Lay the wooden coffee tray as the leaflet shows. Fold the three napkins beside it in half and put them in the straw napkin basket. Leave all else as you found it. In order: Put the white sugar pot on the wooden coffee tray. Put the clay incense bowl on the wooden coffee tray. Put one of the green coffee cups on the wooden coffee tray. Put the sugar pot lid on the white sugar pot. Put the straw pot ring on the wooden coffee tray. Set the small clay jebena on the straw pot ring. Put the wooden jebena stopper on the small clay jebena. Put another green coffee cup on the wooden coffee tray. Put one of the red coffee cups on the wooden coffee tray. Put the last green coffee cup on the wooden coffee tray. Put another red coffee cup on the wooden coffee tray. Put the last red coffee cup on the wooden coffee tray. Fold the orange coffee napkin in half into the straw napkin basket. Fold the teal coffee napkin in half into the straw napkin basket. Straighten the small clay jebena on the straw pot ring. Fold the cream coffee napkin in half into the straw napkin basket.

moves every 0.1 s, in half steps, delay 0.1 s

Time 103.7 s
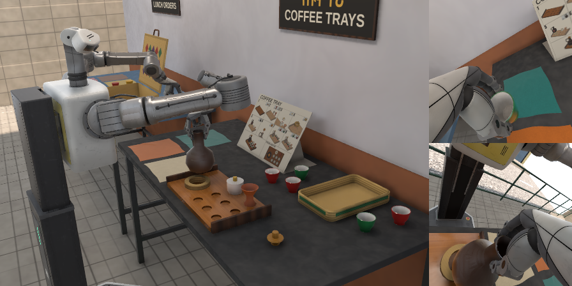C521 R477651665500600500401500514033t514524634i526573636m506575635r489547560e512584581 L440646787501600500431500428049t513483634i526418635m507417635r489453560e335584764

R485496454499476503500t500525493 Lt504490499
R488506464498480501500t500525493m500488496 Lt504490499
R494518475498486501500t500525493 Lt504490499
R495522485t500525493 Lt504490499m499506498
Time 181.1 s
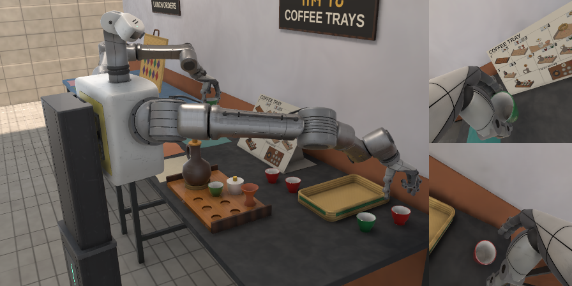C521 R652677576499600500597501525085t510501634i526601636m507602636r489543571e564594514 L491631729500600500431501428049t513484634i526419635m507417635r489453560e385569706

R516552509501502497500
R511554507
R503548503
R498540501 Lt503490499i499504500m500504500
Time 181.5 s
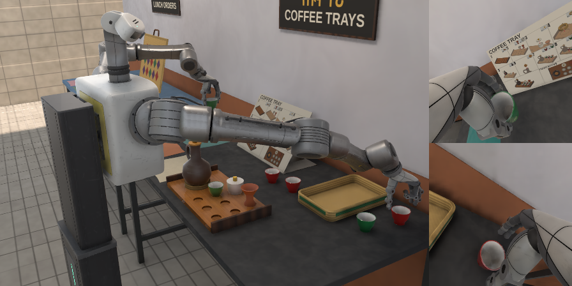C521 R656688578500600500597500524085t510501634i526601636m507602636r489543571e562605525 L491631729500600500431500428049t513484634i526419635m507417635r489453560e385569706

R497530497
R496520495 Lt503490499
R495508497 Lt503491499i499505499
Lt503491499
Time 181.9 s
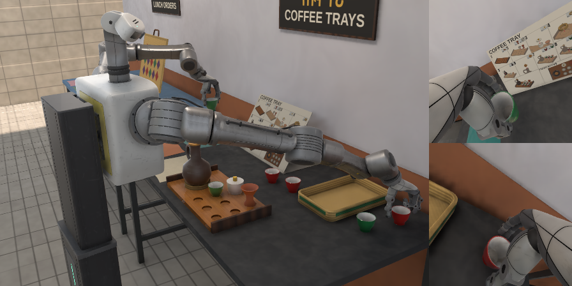C521 R657696579500600500597500524085t510501634i526601636m507602636r489543571e560612530 L491631729501600500431501428049t513483634i526418636m507417636r489453560e385569706

Lt503491499m500505499
Lt503491499
Lt503491499
R494496496 Lt503491499
Rt501503500i500497500m500497500 Lt503491499
Rt501505500i500496500m500496500 Lt503491499
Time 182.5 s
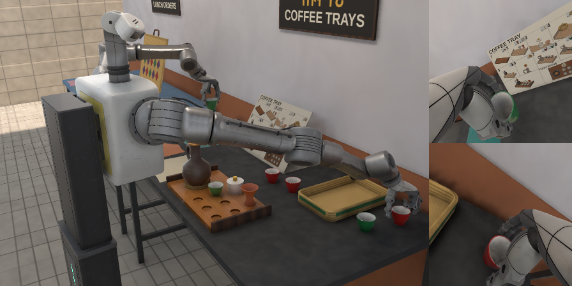C521 R657696579500600500597500524085t510501634i526601636m507602636r489543571e560612531 L491631729501600500431500428049t513483634i526418635m507417636r489453560e385569706

Ri500496500m500496500 Lt503491499
Rt501505500i500496500m500495500 Lt503491499
Rt501505500i500496500m500495500 Lt503491499
Rt501505500i500496500m500495500 Lt503491499
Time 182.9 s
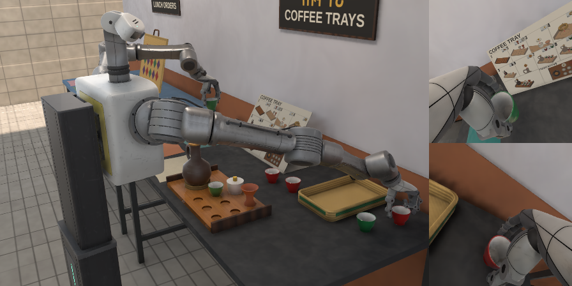C521 R657696579500600500597500524073t511507634i526596636m507596636r489543571e560612531 L491631729501600500431500428049t513483634i526418635m507417636r489453560e385569706

Rt501505500i500496500m500495500 Lt503491499
Rt501505500i500496500m500495500 Lt503491499
Rt501504501i500496500m500495500 Lt503491499
Rt501504501i500495500m500494500 Lt503491499
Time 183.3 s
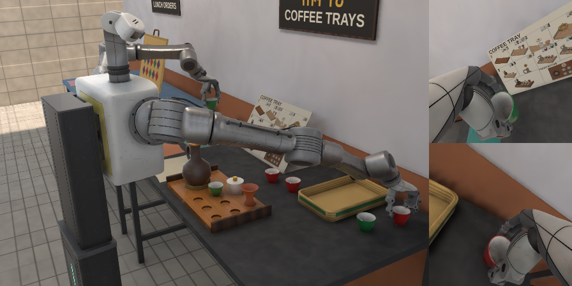C521 R657696579500600500597500524062t512513634i526591636m507590636r489543571e560612531 L491631729501600500431500428049t513483634i526418635m507417636r489453560e385569706

Rt501504500i500495500m500494500 Lt503491499
Ri500495500m500494500 Lt503491499
Rt500498500i500495500m500499500 Lt503491499
Rt500498500i500495500m500500499 Lt503491499
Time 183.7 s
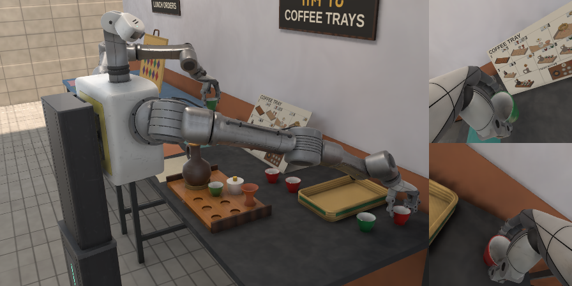C521 R657696579500600500597500524054t513515634i526585636m507585636r489543571e560612531 L491631729501600500431500428049t513483634i526418635m507417636r489453560e385569706

Ri500494500 Lt503491499
Ri500494500 Lt503491499
Rt500504500i500499500m500498500 Lt503491499
Rt501509499i499498499m500496499r500500498 Lt503491499
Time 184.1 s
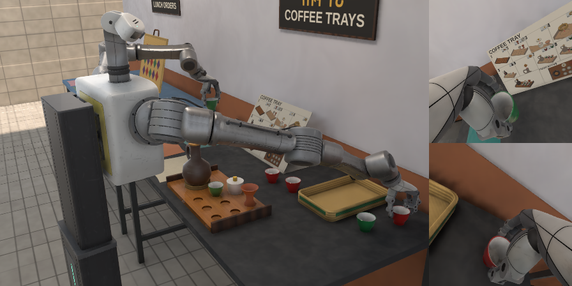C521 R657696579500600500597500524055t512512634i526580636m507585635r489543571e560612531 L491631729501600500431500428049t513483634i526418635m507417636r489453560e385569706

Rt501512499i499498499m500495499r500500497 Lt503491499
Rt501510499i499496499r500500497 Lt503491499
Rt500509499i500494499m500495499r500500497 Lt503491499
Rt500509499r500500497 Lt503491499
Rt500509499r500500497 Lt503491499
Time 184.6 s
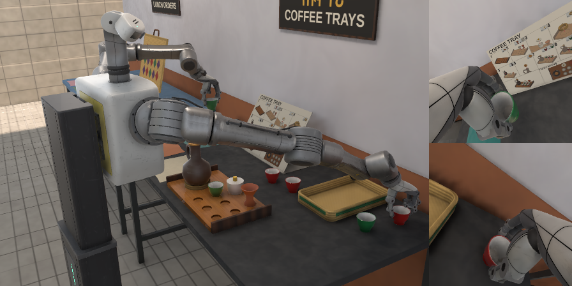C521 R657696579500600500597500524051t513515634i526581635m507584635r489543568e560612531 L491631729501600500431500428049t513483634i526418635m507417636r489453560e385569706

Rt500509499r500500497 Lt503491499
Rt500509499r500501497 Lt504491499
Rt500509499r500501497 Lt504491499
Rt500509499r500501497 Lt504491499m500505498
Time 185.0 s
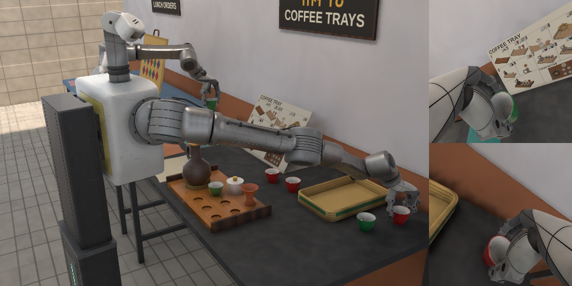C521 R657696579500600500597500524051t513515634i526580635m507584635r489544564e560612531 L491631729501600500431500428049t513483634i526418635m507417636r489453560e385569706

Rt500509499r500501498 Lt504491499
Rt500509499 Lt504491500
R492494494t500509499r500502499 Lt504491499
Rt500509500 Lt504490499
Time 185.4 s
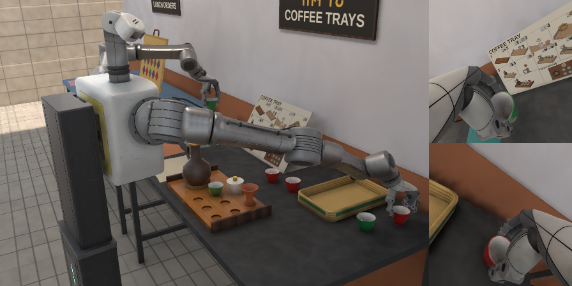C521 R657696579500600500597500524051t513515634i526580635m507583635r489545561e560612531 L491631729501600500431500428049t513483634i525418635m507417635r489453560e385569706

Rt500509500 Lt504490499
Rt500509499 Lt504491499
Rt500510499 Lt504491499
R493496498t500510499 Lt504491499
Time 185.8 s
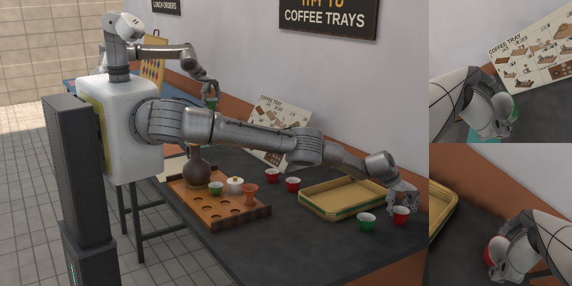C521 R657696579500600500597500524051t513514634i526580635m507583635r489547560e560612530 L491631729501600500431500428049t513483634i525418635m507417635r489453560e385569706

R491484497t500509499 Lt504490500
R491466497t500509499e509470484 Lt504490500
R488444496t500509499e516452472 Lt504490499
R484428497t500510499e515442463 Lt504490499
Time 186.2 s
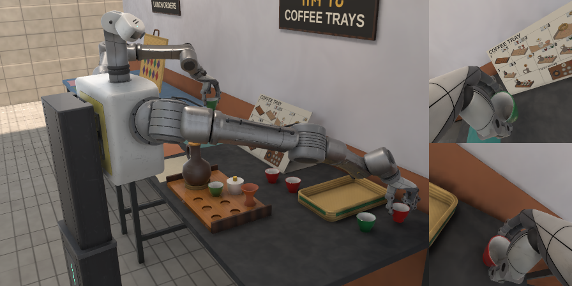C521 R656692579501600500597500524051t513514634i526580635m507583635r489547560e561608527 L491631729500600500431500428049t513483634i525418635m507417635r489453560e385569706

R476416498t500510499e515438457 Lt504490499
R468410500t500509499e511432456 Lt504491499
R451418506501498502500t500509499 Lt504491499
R434432512501496502500t500509499 Lt504491499
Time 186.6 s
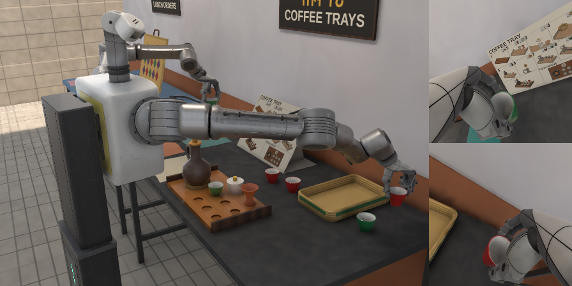C521 R651675579501600500597499524051t513515634i526580635m507583635r489547560e564594515 L491631729500600500431500428049t513483634i525418635m507417635r489453560e385568706

R417454517501496502500t500509499 Lt504490499
R408474520501496502500t500510499 Lt504490499
R404488522499496503500t500509499 Lt504490499
R402494522499494503500t500509499e498486482 Lt504491499
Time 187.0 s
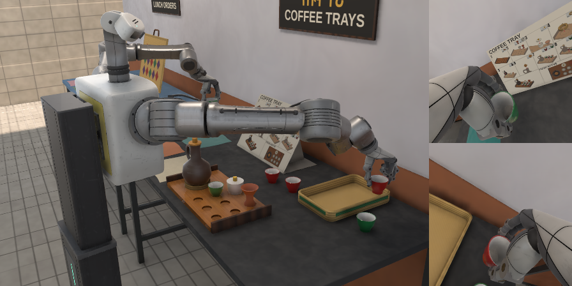C521 R634667583501600500596499527051t513515634i526580635m507583635r489547560e564585504 L491631729501600500431500428049t513483634i525418635m507417635r489453560e385568706

R400498523501494502500t500509499e497492486 Lt504491499
R402498522501494502500t500509500e499492490 Lt504491499
R403498524t500509500 Lt504490499
R405496524501496502500t500510499 Lt504490499
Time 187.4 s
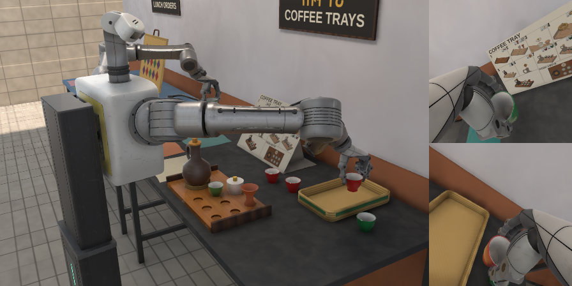C521 R614666588501600500595499530051t513514634i526580635m507583635r489547560e563582499 L491631729500600500431500428049t513483634i525418635m507417635r489453560e385569706

R402500522501494502500t500510499 Lt504490499
R405498524499494503500t500510499 Lt504490499
R405498524499496503500t500509499e504500520 Lt504491499
R402498522499496503500t500509499 Lt504491499
